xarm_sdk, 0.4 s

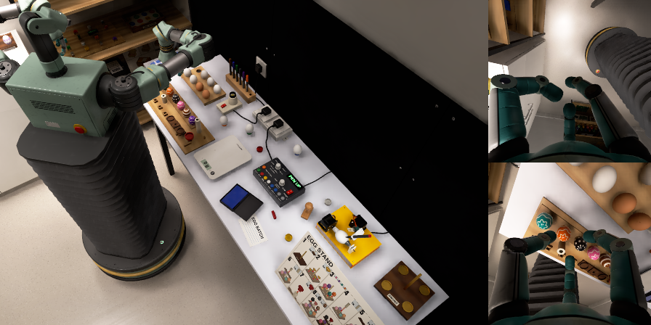R 519 -175 130, -1 0 -100, -62 -78 1, 49, tips 0 -32 147, 28 16 147, -28 17 146. L 419 301 267, 0 0 -100, -1 -100 0, 10, tips 0 0 147, 16 -10 109, -16 -10 108. Base. Camera -803 -791 1362, 57 11 -81, 19 -98 0
right.set_servo_cartesian([519.4, -174.5, 130.2, 179.6, 0.2, -38.4])
right.set_gripper_position(291)
right.move_thumb(0.0, -32.1, 146.7)
right.move_index(28.0, 16.4, 146.5)
right.move_middle(-27.8, 16.6, 146.3)
left.set_servo_cartesian([419.4, 301.0, 266.6, 179.8, 0.0, -0.4])
left.set_gripper_position(58)
left.move_thumb(0.0, 0.3, 147.1)
left.move_index(16.3, -9.9, 108.5)
left.move_middle(-16.5, -9.7, 108.3)
base.move(0.0, 0.0, 0.0)

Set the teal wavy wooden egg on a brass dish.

right.set_servo_cartesian([536.6, -114.8, 83.2, 180.1, -0.2, -45.2])
right.move_thumb(0.0, -32.2, 146.7)
right.move_index(28.6, 16.4, 146.5)
right.move_middle(-27.8, 16.7, 146.2)
left.set_servo_cartesian([419.3, 301.8, 266.4, 179.8, -0.1, -0.4])
left.set_gripper_position(59)
left.move_thumb(0.0, 0.1, 146.7)
left.move_index(16.4, -10.0, 108.4)
left.move_middle(-16.6, -9.8, 108.2)
